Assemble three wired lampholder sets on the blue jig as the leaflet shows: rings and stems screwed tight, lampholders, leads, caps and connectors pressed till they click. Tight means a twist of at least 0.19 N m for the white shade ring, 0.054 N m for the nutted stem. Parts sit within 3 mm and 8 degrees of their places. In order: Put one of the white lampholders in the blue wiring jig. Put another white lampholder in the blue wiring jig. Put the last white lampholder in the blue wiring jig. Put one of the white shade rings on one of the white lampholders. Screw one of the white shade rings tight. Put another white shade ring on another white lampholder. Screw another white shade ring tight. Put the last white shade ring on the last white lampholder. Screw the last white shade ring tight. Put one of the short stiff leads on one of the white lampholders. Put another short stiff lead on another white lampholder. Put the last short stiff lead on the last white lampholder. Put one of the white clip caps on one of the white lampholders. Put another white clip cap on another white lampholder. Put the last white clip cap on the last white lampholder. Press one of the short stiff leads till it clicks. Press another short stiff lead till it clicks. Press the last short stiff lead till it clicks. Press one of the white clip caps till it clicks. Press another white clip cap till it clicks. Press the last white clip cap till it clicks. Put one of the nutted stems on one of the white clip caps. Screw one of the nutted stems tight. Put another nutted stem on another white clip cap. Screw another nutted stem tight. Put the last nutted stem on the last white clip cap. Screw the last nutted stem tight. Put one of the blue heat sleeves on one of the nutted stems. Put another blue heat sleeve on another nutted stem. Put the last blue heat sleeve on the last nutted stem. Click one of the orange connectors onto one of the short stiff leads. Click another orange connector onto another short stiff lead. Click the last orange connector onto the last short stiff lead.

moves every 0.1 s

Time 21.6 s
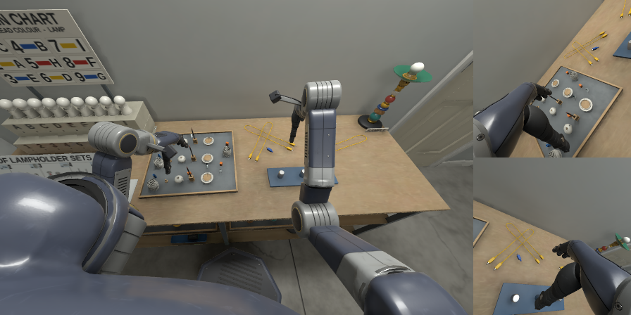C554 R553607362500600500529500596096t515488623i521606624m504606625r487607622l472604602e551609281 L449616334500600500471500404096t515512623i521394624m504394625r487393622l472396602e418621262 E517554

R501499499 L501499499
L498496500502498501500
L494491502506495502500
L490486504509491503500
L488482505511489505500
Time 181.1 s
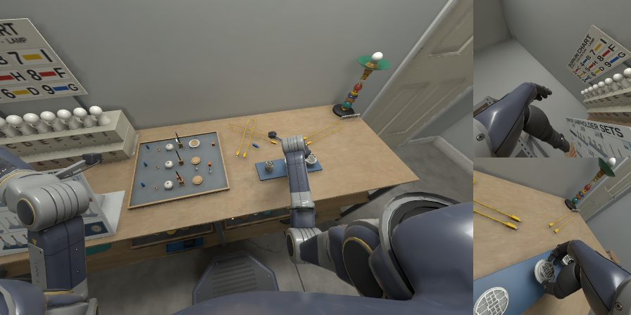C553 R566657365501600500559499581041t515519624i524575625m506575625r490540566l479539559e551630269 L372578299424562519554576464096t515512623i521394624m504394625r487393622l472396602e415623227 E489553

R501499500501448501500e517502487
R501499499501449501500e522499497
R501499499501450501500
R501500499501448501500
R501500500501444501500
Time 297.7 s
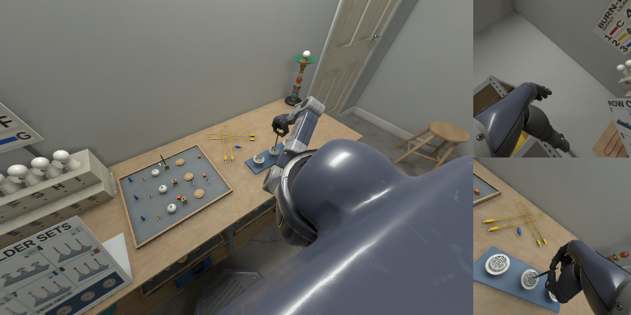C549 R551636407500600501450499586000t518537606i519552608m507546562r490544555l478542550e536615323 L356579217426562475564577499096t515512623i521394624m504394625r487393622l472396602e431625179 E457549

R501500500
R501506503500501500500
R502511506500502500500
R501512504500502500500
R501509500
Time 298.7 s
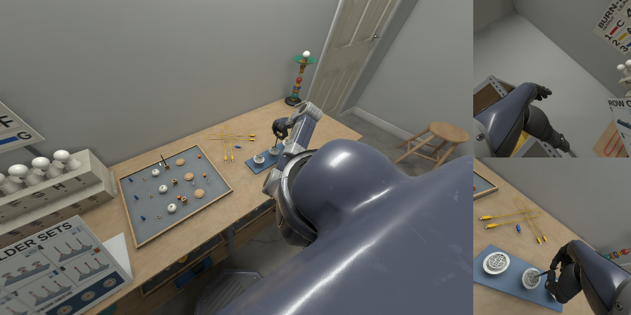C549 R552641408500600502452499588000t518536605i519552607m507545563r490543556l478542551e536617322 L356580217426562475564576499096t515512623i521394624m504394625r487393622l472396602e432625179 E457549

Rt503519489i504482486
Rt503520489
hold
hold
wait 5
R500499498
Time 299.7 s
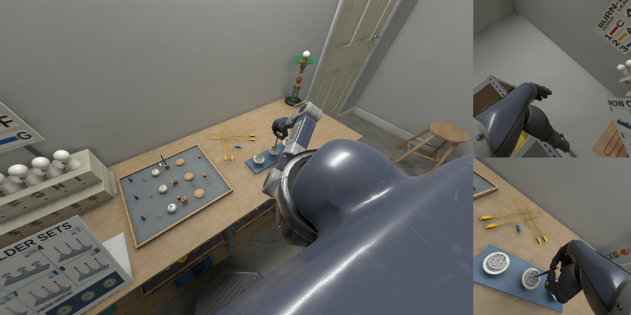C549 R552641408500600501452499588000t518536606i519552607m507545563r490543556l478542551e536617322 L356579217426562475564576499096t515512623i521394624m504394625r487393622l472396602e431625179 E457549

R500492498
R500487499500499500500
R500485498500497500500t502516491i504484488m500501499r500501499
R500490498t502511494i503487491l500500499
Rt501508496i502490493
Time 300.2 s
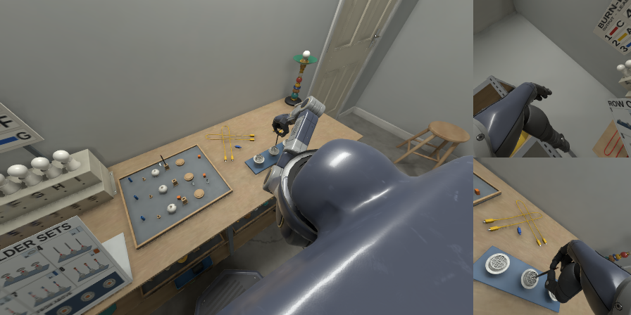C549 R551636407500600500449500586000t518537606i519552608m507546562r490544555l478542550e537615324 L356579217426562475564577499096t515512623i521394624m504394625r487393622l472396602e431625179 E457549

Rl501500500
hold
R500500500
R500505503500499500500
R501511506500497500500
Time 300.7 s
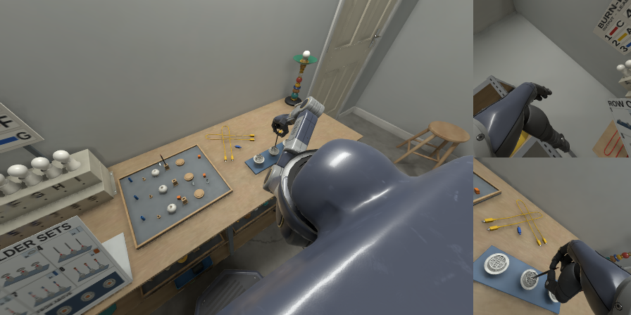C549 R551638408500600500448500586000t518537606i519552608m507546562r490544555l478542550e537615324 L356579217426562475564577499096t515512623i521394624m504394625r487393622l472396602e431625179 E457549

R501512504
R501510500
R500507495
R500506491
Rt501510495i502489492m500499501r499499500
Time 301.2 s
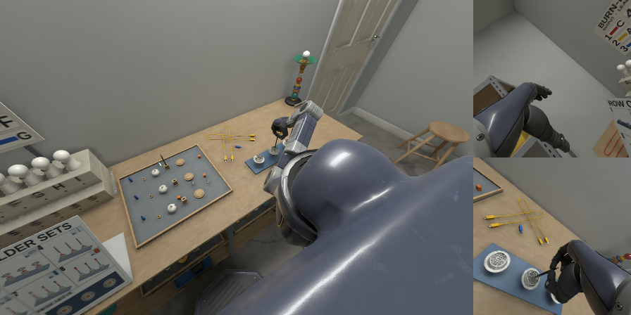C549 R552641408500600501447499585000t518536606i520552607m507546562r490544555l478542550e537616323 L356579217426562475564576499096t515512623i521394624m504394625r487393622l472396602e432625179 E457549

R500506496t502513494i503487491
Rt502515492i503486490
Rt503517491i504484489
Rt503519489i504482487
Rt503520488i504482486
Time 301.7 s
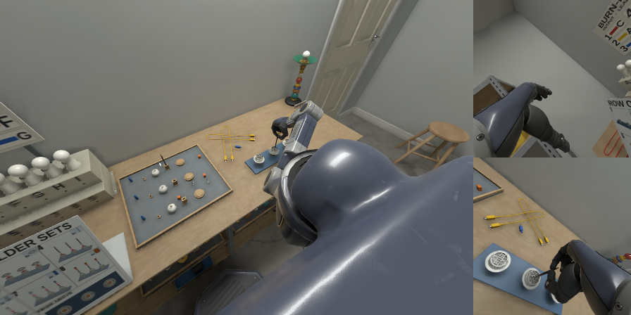C549 R552641408500600501447499585000t518536606i519552607m507545563r489543555l478542551e537616323 L356579217426562475564576499096t515512623i521394624m504394625r487393622l472396602e431625179 E457549

hold
hold
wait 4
R501498498
R500491498
R500486499500502500500t503518489i504483487
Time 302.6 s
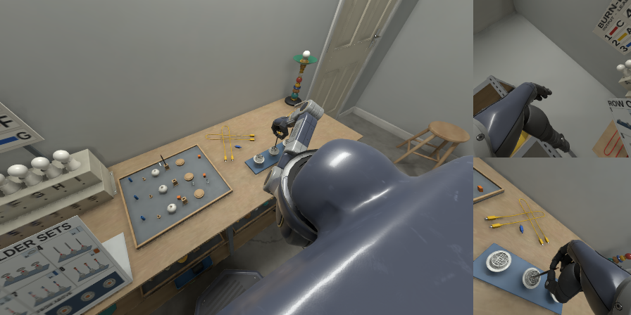C549 R552640407500600500447500585000t518537606i519552608m507545563r489543555l478542551e537615323 L356579217426562475564576499096t515512623i521394624m504394625r487393622l472396602e431625179 E457549

R499486498501503500500t502514492i503486490m500501499r500501499
R499491498t501509495i502490493l500500499
Rt501509496i502491494
hold
Rr500500501l500500501
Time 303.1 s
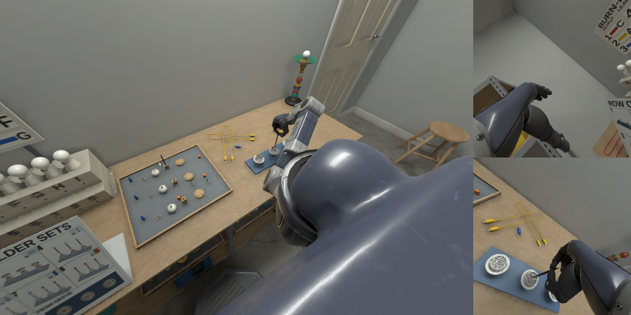C549 R551636407500600501449499586000t518536606i519552608m507546562r490544555l478542550e536615323 L356579217426562475564577499096t515512623i521394624m504394625r487393622l472396602e431625179 E457549

R501501500
R502506504500498500500
R503511507500497500500
R502512504500497500500
R501510499
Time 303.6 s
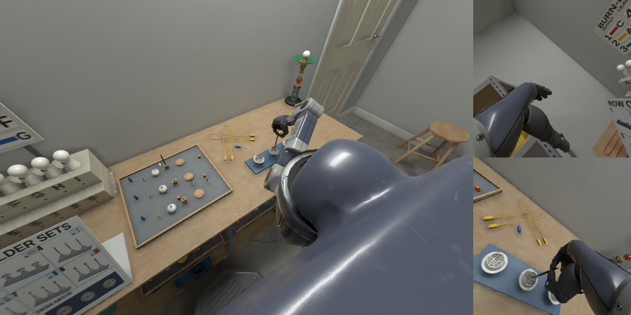C549 R552640409500600501447499584000t518536606i519552608m507546562r490544556l477542551e537614324 L356579217426562475564577499096t515512623i521394624m504394625r487393622l472396602e431625179 E457549

R500508494
R499505491
R498501493
R499500496
Rm500499501l501500500
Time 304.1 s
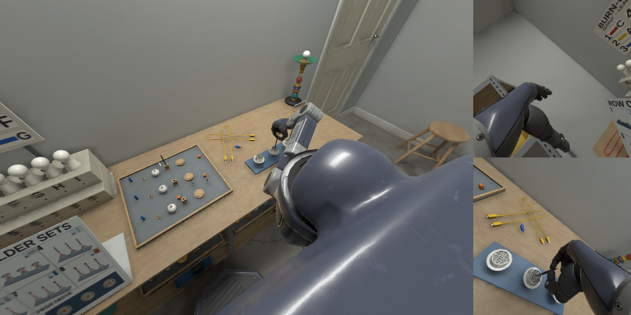C549 R552643407500600501446499584000t518536606i519552608m507546562r490544556l477542551e537616322 L356579217426562475564577499096t515512623i521394624m504394625r487393622l472396602e431625179 E457549

hold
Rt501510495i502490493
Rt502512493i503488491
Rt501510494i502490493
Rt500504498i500496498
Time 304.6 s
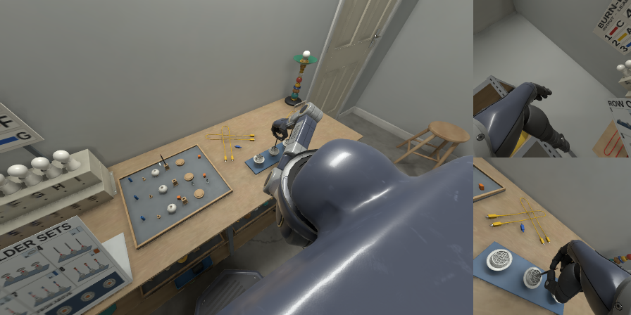C549 R552643407500600501446499584000t518536606i519552608m507545563r490544556l478542551e537616322 L356579217426562475564576499096t515512623i521394624m504394625r487393622l472396602e431625179 E457549

Rt500499500i500501500
Rt500498500i500502500
Rt500496501i500504500
Rt500495500i499504500
Rt499490501i498513500m500499505r500498503l501498503
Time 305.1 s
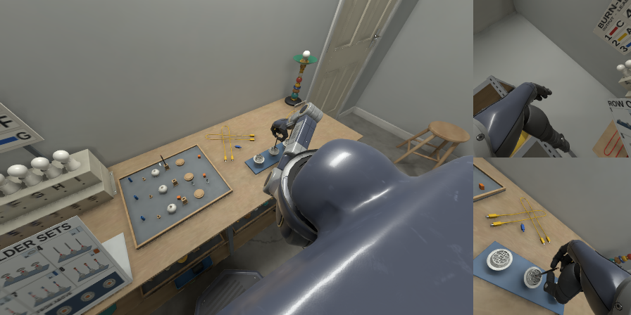C549 R552643407500600501446500584004t518531606i519557608m507545563r490544556l478542551e537616322 L356579217426562475564577499096t515512623i521394624m504394625r487393622l472396602e431625179 E457549

Rt499494500i498511500m500498507r501496504l501497504
Rt499497500i499508500m500499509r500499504l500499504
Rr500498504l500499502
Rm500501504r500498503l500500502
Rr500498503
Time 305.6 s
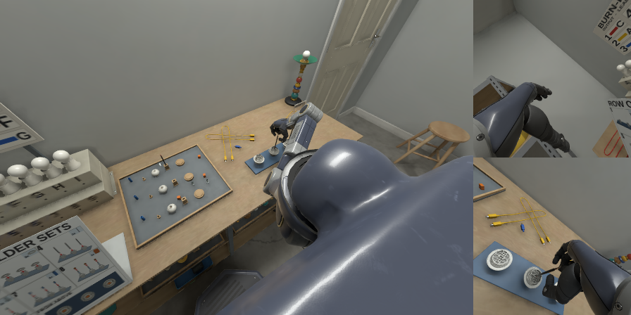C549 R552643407500600501446499584013t517527607i517567608m507544573r490539563l478540556e537616322 L356579217426562475564577499096t515512623i521394624m504394625r487393622l472396602e431625179 E457549

Rr500500502l501500502
Rr500500502
R499497499l500500502
R490492498m499500501r500501502l500500502
R479487496r500501501
R464491492500501500500r500501501
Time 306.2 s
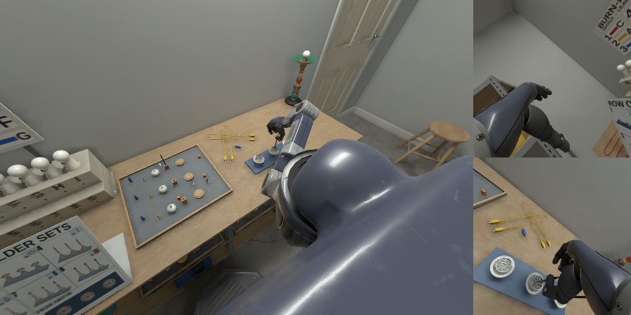C549 R545639406500600501447499585013t517527607i517567608m506544574r490540566l478540559e535617321 L356579217426562475564577499096t515512623i521394624m504394625r487393622l472396602e431625179 E457549

R451497490
R446501490
R446501490
R446502490
R446502490500501500500
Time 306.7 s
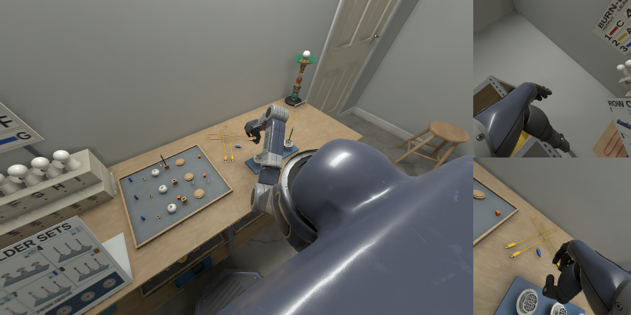C549 R516640401500600501447499585013t517527607i517567608m506544574r490540566l478540559e525623313 L356579217426562475564576499096t515512623i521394624m504394625r487393622l472396602e431625179 E457549

R446501490
R446501490500501501500
R446502490
R446501490500501500500
R446501490
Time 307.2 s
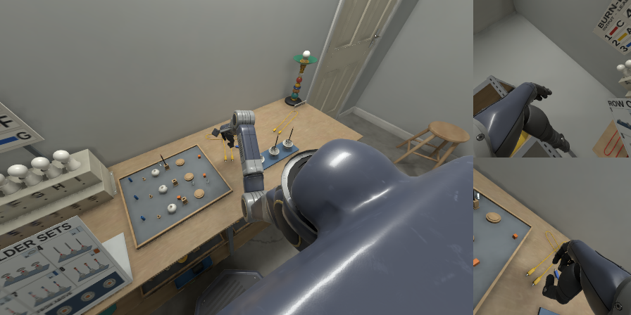C549 R486641395500600500449500586013t517527607i517567608m506544574r490540566l478540559e518624307 L356579217426562475564576499096t515512623i521394624m504394625r487393622l472396602e432625179 E457549

R446501490
R446501490
R446501490500501501500
R447501491
R447501490
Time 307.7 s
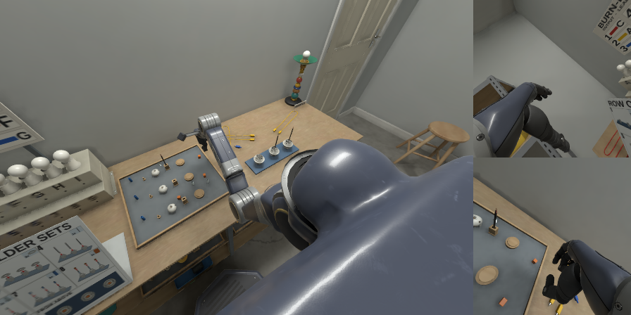C549 R456642390500600500450500587013t517527607i517567608m506544574r490540566l478540559e509622307 L357579216426562475564576499096t515512623i521394624m504394625r487393622l472396602e432625179 E457549

R446501490500501500500
R446502490
R447501490
R447501490
R448501491
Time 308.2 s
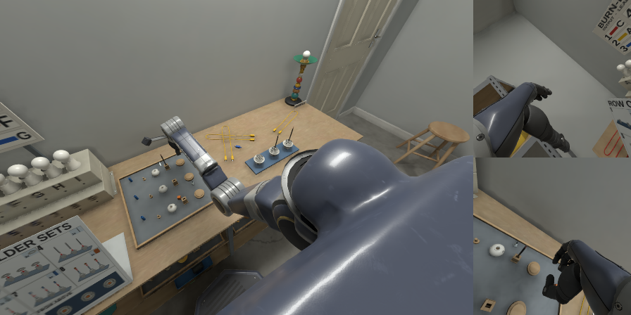C549 R426643385500600500451500587013t517527607i517567608m506544574r490540566l478540559e496614310 L357579216426562475564576499096t515512623i521394624m504394625r487393622l472396602e432625179 E457549

R452501491500501501500
R462500493
R473500495
R486499497
hold
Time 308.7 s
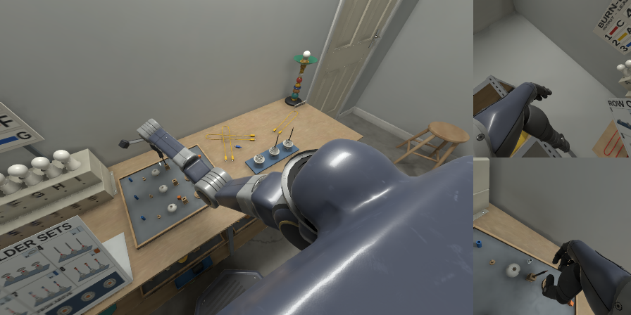C549 R411644382500600499452500588013t517527607i517567608m506544574r490540566l478540559e486605312 L357579216426562475564576499096t515512623i521394624m504394625r487393622l472396602e432625179 E457549

hold
hold
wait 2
R502500500
hold
hold
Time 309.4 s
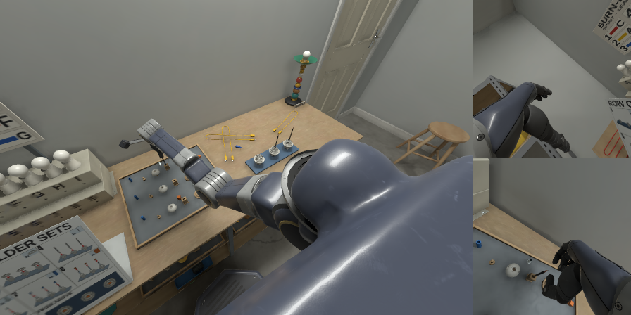C549 R411644382499600500452500588013t517527607i517567608m506544574r490540566l478540559e486605312 L357579216426562475564576499096t515512623i521394624m504394625r487393622l472396602e432625179 E457549

hold
R501509501
R500519501501500499500
R500521500
R500517500
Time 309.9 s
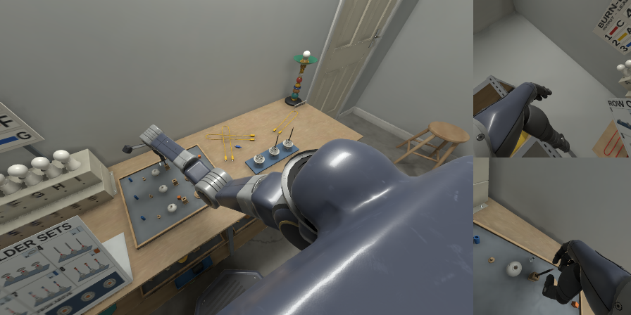C549 R410651382501600500452500588013t517527607i517567608m506544574r490540566l478540559e487605312 L357579216426562475564576499096t515512623i521394624m504394625r487393622l472396602e432625179 E457549

R501510499
hold
hold
hold
Rt500504500i500496500
Rt501505500i501495500
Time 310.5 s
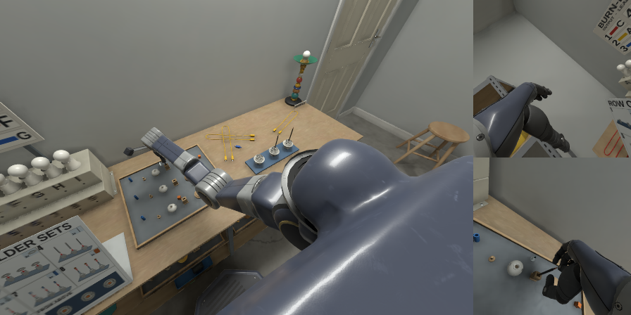C549 R410653382500600500452500587012t517527607i517566608m506544574r490540566l478540559e487605312 L357579216426562475564576499096t515512623i521394624m504394625r487393622l472396602e432625179 E457549

Ri501495500
Ri500495500
Ri500495500
Rt500501500i501495500
Rt500503500i501494500
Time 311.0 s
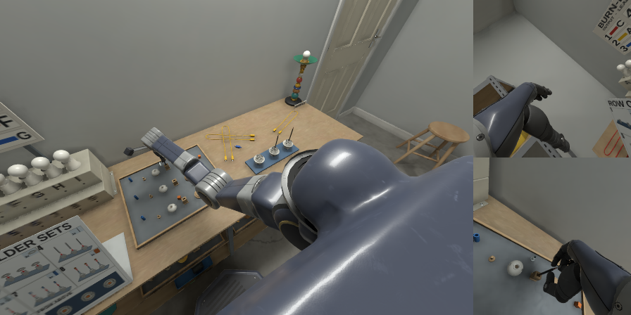C549 R410653382500600500452500588004t518532607i518559608m506544574r490540566l478540559e487605312 L357579216426562475564576499096t515512623i521394624m504394625r487393622l472396602e432625179 E457549

Rt500504500i501494500
Ri500494500
Rt499503500i500496499
Rt500499499i500499499
Rt501506495i502492494m500500498r500500499l501500499
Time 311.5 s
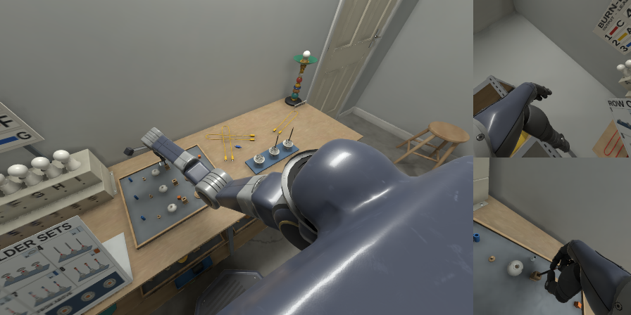C549 R410653382500600500452500588000t517535607i519553609m506544574r490540566l478540559e487605312 L357579216426562475564576499096t515512623i521394624m504394625r487393622l472396602e432625179 E457549

Rt502514490i503485489m500500497r500500497l500500497
Rt503519487i504482486l501500497
R502497500t502519489m501500497r500500497
R502484500i504481486m501500497r500500497l501501498
R504471500t502519488m500500497l500500498
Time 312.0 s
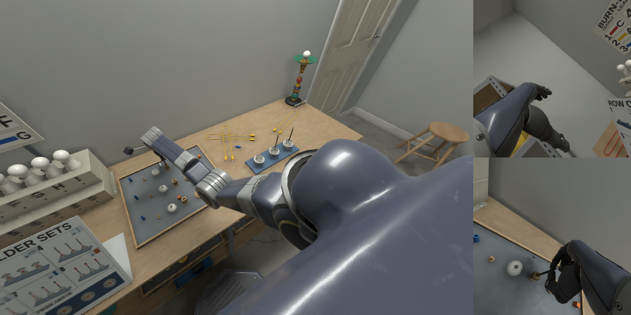C549 R411651382500600501452500588000t518537606i519552608m507544570r490540562l479540556e487605312 L357579216426562475564576499096t515512623i521394624m504394625r487393622l472396602e432625179 E457549

R518468501m500500497r500500497l500500498
R536475502t503520487m500500497r500500497l500500498
R548486503
R554494504m500500497r500501498l500501498
R556498505
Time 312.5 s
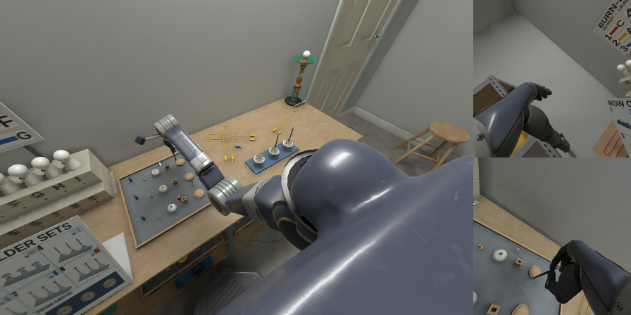C549 R429639384500600501452499588000t518537606i519552608m507544566r490540558l479540553e496614310 L357579216426562475564576499096t515512623i521394624m504394625r487393622l472396602e432625179 E457549

R556499505
R556499504m500501498r499501499l500501499
R556498504
R555497504
R555498504r500501499
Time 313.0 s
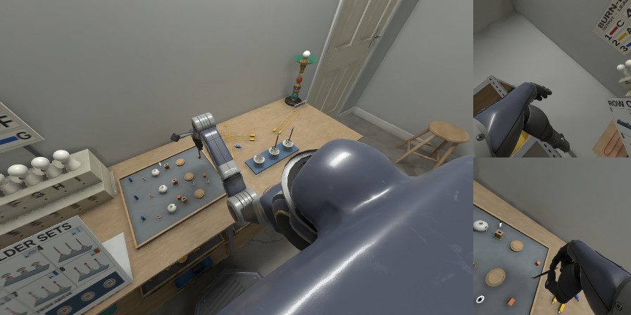C549 R459638387500600501452499587000t518537606i519552608m507545563r490541557l478542551e509623306 L357579216426562475564576499096t515512623i521394624m504394625r487393622l472396602e432625179 E457549

R555498504
R555498504
R554497504
R554498503
R555498504
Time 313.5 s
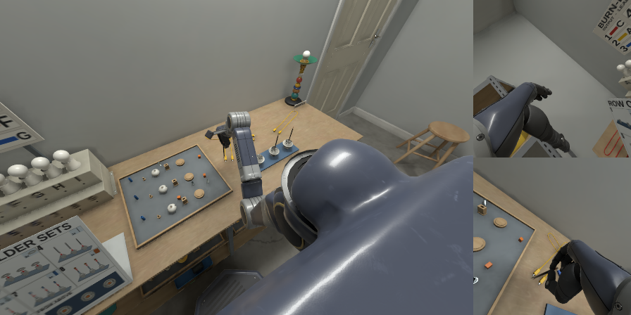C549 R488638389500600501452499587000t518537606i519552608m507545563r490542556l478542551e518626303 L356579216426562475564576499096t515512623i521394624m504394625r487393622l472396602e432625179 E457549

R555498504
R554497504
R554497503
R552497503
R549498503
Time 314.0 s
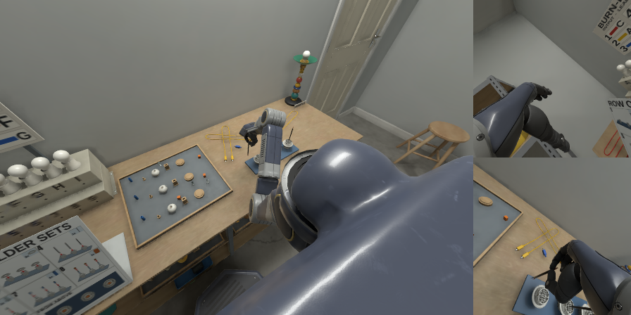C549 R517636392500600501451500587000t518537606i519552608m507545563r490542556l478542551e524626306 L356579217426562475564576499096t515512623i521394624m504394625r487393622l472396602e431625179 E457549

R540498503
R529498502
R515498501
R505499499
hold
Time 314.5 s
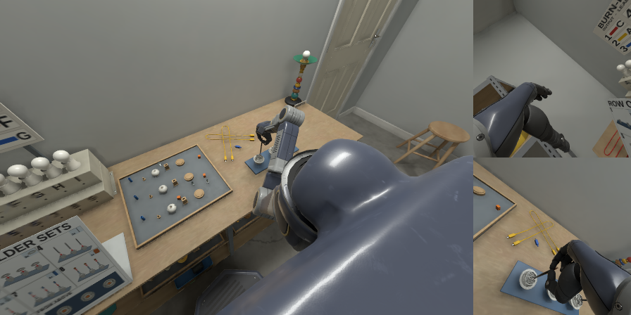C549 R530636393500600500451500587000t518537606i519552608m507545563r490542556l478542551e527625309 L356579217426562475564577499096t515512623i521394624m504394625r487393622l472396602e431625179 E457549

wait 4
R500500499
hold
hold
R500499499
hold
R500503500
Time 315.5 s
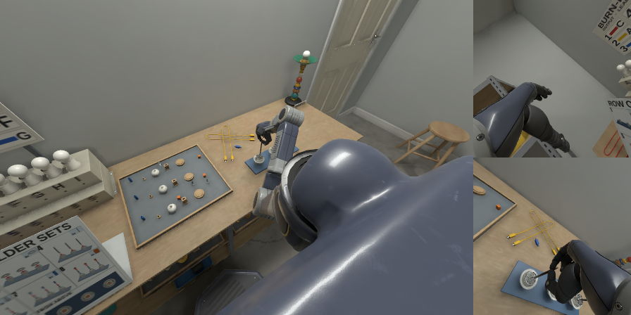C549 R530636393500600500452500587000t518537606i519552608m507545563r490542556l478542551e527625309 L356579217426562475564577499096t515512623i521394624m504394625r487393622l472396602e431625179 E457549

R499509504
R499512504
R500511501
R501508497
R502506492
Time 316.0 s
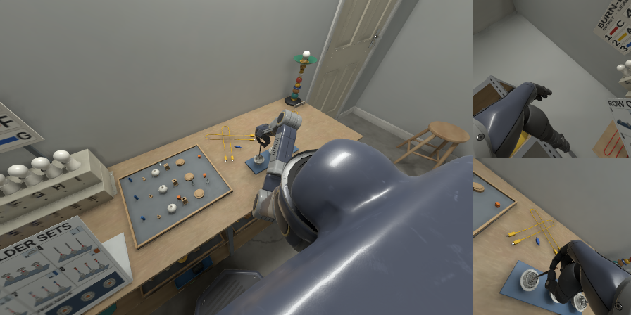C549 R530640394500600501452499587000t518537606i519552608m507545563r490542556l478542551e527625308 L356579217426562475564576499096t515512623i521394624m504394625r487393622l472396602e431625179 E457549

R502507492
R502508495
Rt503519488r500501499
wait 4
R502507498
hold
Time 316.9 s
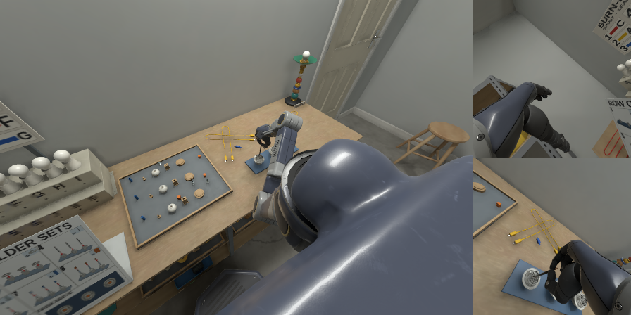C549 R530640393500600502452499587000t518536605i519552608m507545563r490543556l478542551e527626307 L356580217426562475564576499096t515512623i521394624m504394625r487393622l472396602e431625179 E457549

hold
hold
R502501498
R502494498
R501488500499499500500
R500486502t502516491i504483487
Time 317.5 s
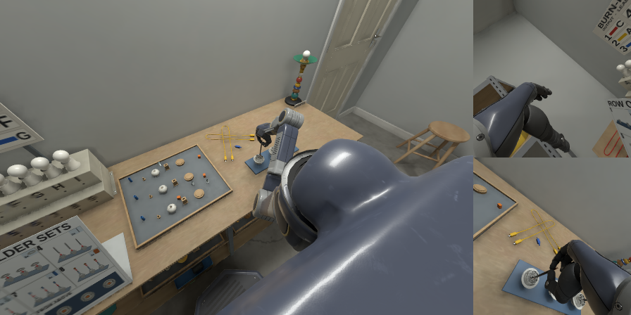C549 R530637392500600500451500587000t518536606i519552608m507545563r490543556l478542551e527625308 L356579217426562475564577499096t515512623i521394624m504394625r487393622l472396602e431625178 E457549

R500490501
R500496499
hold
hold
R501506503
R501513506
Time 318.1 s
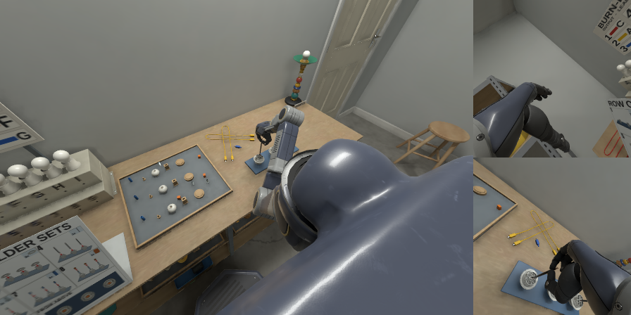C549 R530637393500600500451500587000t518536606i519552608m507545563r490543556l478542551e527625309 L356579217426562475564577499096t515512623i521394624m504394625r487393622l472396602e431625179 E457549

R501513504
R501510499
R501507494
R500504492
R500501494
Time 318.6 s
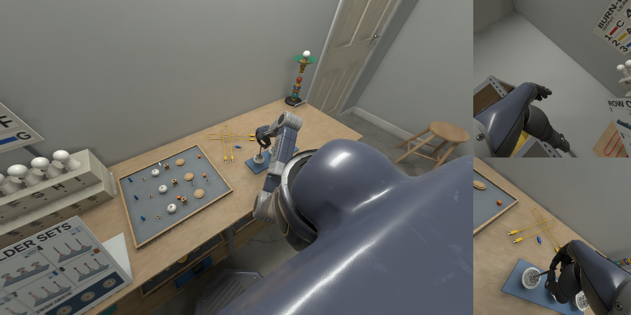C549 R530642393500600500451500587000t518536606i519551608m507545563r490543556l478542551e527626307 L356579217426562475564576499096t515512623i521394624m504394625r487393622l472396602e431625179 E457549

hold
Rt503519489i505482485
R501501499t503520488i505481484
hold
hold
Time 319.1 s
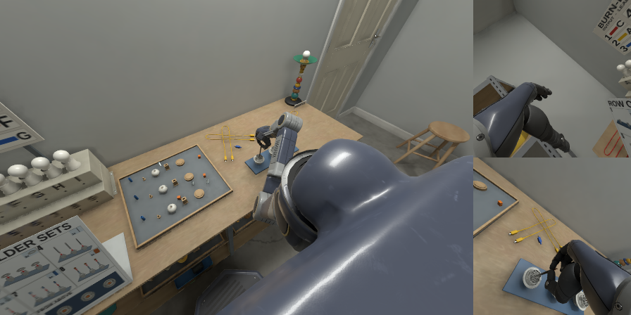C549 R530642393500600500451500587000t518536606i519552608m507545563r490543556l478542551e528626306 L356579217426562475564576499096t515512623i521394624m504394625r487393622l472396602e431625179 E457549

Rt501510495i502489493
Rt500500499i500499500
Rt500498500i500501500
Rt500497500i499503500
Rt500496500i499504500
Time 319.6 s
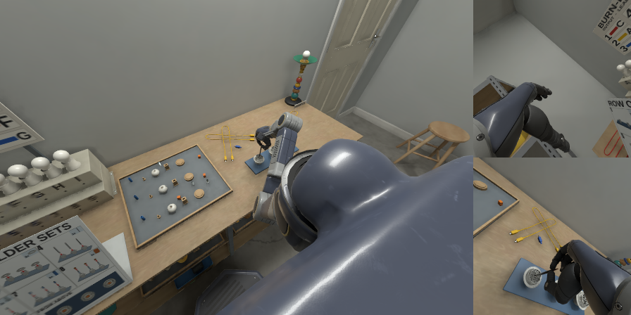C549 R530643392500600500451500587001t518534606i519554608m507545563r490543556l478542551e528626306 L356579217426562475564576499096t515512623i521394624m504394625r487393622l472396602e431625179 E457549

Rt500492500i499512500m500499503r500499502l500499501
Rt499491501i498514499m500499506r500498506l500500503
Rt500496500r500499504l500499504
Ri499505500m500500506r500497504
Rt500501500m500500506r500499505l501498505
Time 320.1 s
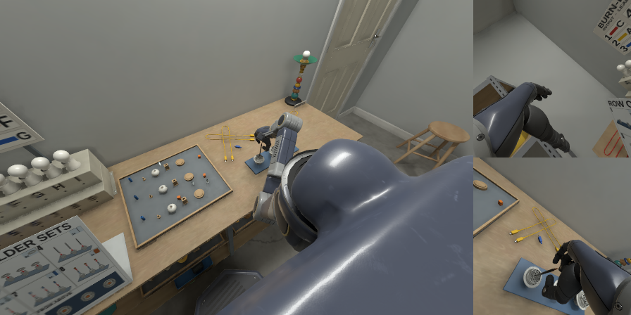C549 R530643392500600500451500587014t518526606i517568608m507544570r490540561l478541555e528626306 L356579217426562475564577499096t515512623i521394624m504394625r487393622l472396602e431625179 E457549

Rl501498503
Rl501499503
R500498499r500500502l500500502
Rr500500501
R501491499l500500501
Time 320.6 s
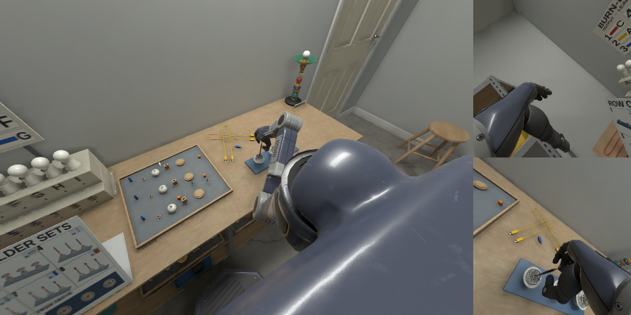C549 R530642392500600500451500587015t517526607i517568608m507544574r490540566l479539559e527626306 L356579217426562475564577499096t515512623i521394624m504394625r487393622l472396602e431625179 E457549

R501476499
R501468499
R500469499
R500478499
R501489499
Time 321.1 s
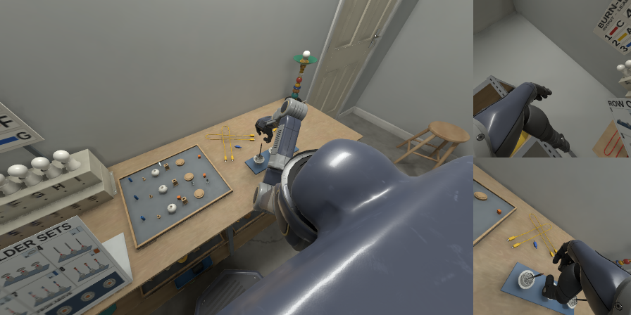C549 R530628392500600500451500587015t517526607i517568608m507544574r490540566l479539560e527623313 L356579217426562475564577499096t515512623i521394624m504394625r487393622l472396602e431625179 E457549

hold
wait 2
Rt500499501i500501502
Rt500494508i498508510
Rt500481516i498522516
Rt499470516i498530513
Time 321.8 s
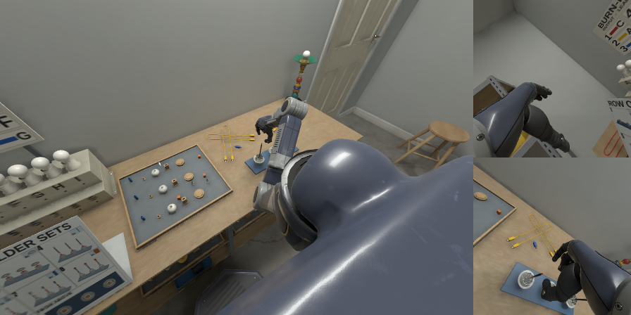C549 R530628392500600500451500587035t518514619i515584622m507544574r490540566l479539560e528622313 L356579217426562475564576499096t515512623i521394624m504394625r487393622l472396602e431625179 E457549

Rt501469508i500524506
Rt499480501
Rt498491498i501506499
hold
hold
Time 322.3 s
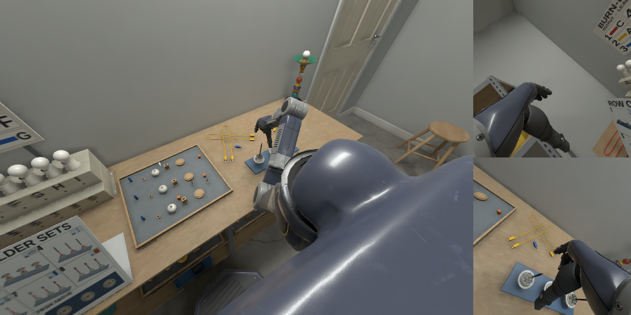C549 R530628392500600500451500587071t515488623i515605624m507544574r490540566l479539560e528623313 L356579217426562475564577499096t515512623i521394624m504394625r487393622l472396602e431625179 E457549

R486503497500502501500t500510501i500490501
R471507494499505502500t500516502i500489502
R459510491499507503500i500488501
R454512488500509503500i500489500
R452513486500509503500t500505500i500490500
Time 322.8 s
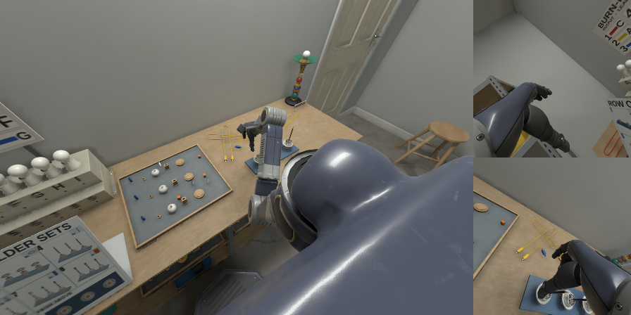C549 R511633388496600499461499592046t515505627i515588626m507544574r490540566l479539560e523626305 L356579217426562475564576499096t515512623i521394624m504394625r487393622l472396602e432625179 E457549

R452513485499509503500t500501498i500490499
R453513483499510503500t500500498i500496500
R454514481500510503500t500508499i500496500
R454514478500509504500t500504500i500495500
R455514476499510504500t500516499i501482497m500500498r500501498l500500498
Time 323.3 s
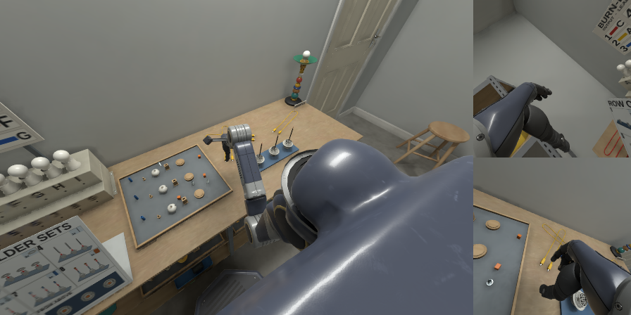C549 R485641378490599499479499598035t515511624i515578625m507544574r490540566l479539560e521630292 L356579217426562475564576499096t515512623i521394624m504394625r487393622l472396602e432625179 E457549

R456513475499510504500t500504500i499500500m499500501r500501500l501500500
R458514473500510503500t500512499i500493499m499500500r500500499l500500499
R459514471500510503500t499497500i499509501m500500502r500500501l500500501
R460514469500510504500
R462514468500509504500
